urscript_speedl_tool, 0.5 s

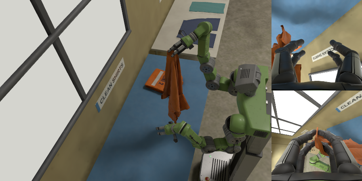R 100 987 1125, -85 40 -34, 14 79 59, 0, tips 20 -7 147, 18 9 148, -18 7 148, -18 -8 148. L 7 1415 826, -47 75 46, -87 -30 -39, 70, tips 18 43 146, 18 -43 146, -18 -43 146, -18 43 146. Base. Camera 2710, -10 76 64, 99 13 0

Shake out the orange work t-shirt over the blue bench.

speedl(in_tool([-0.089, 0.053, 0.126, -0.06, 0.21, 0.32]), a=5) # right
rq_move(255) # right
set_thumb([0.000, 0.000, 0.000]) # right
set_index([0.000, 0.000, 0.000]) # right
set_middle([0.000, 0.000, 0.000]) # right
set_ring([0.000, 0.000, 0.000]) # right
speedl(in_tool([0.068, 0.017, 0.062, -0.01, 0.21, 0.26]), a=5) # left
rq_move(114) # left
set_thumb([0.000, 0.000, 0.000]) # left
set_index([0.000, 0.000, 0.000]) # left
set_middle([0.000, 0.000, 0.000]) # left
set_ring([0.000, 0.000, 0.000]) # left
set_base([0.000, 0.000, 0.000])
